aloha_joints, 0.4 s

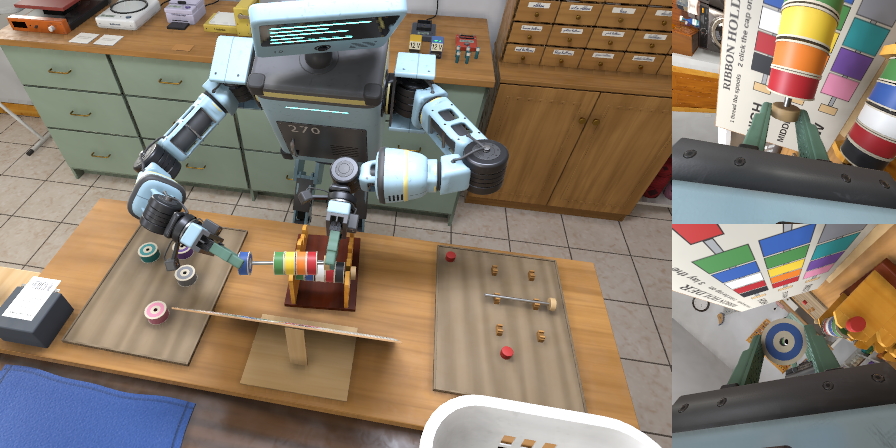R joints 85 35 -46 88 -72 51 75, 625 -76 205, 27 92 -29, -56 -10 -82, 49. L joints 121 36 -98 123 -159 85 9, 588 115 205, 91 -2 -40, -40 -7 -91, 30. Torso joints 386. Base. Camera 1169 232 955, -67 -12 -73, -18 98 0
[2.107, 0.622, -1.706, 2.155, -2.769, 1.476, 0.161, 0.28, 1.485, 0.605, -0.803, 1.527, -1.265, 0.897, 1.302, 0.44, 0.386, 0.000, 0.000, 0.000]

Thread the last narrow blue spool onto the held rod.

[2.103, 0.594, -1.700, 2.140, -2.769, 1.489, 0.166, 0.00, 1.485, 0.606, -0.803, 1.528, -1.265, 0.897, 1.302, 0.35, 0.386, 0.000, 0.000, 0.000]
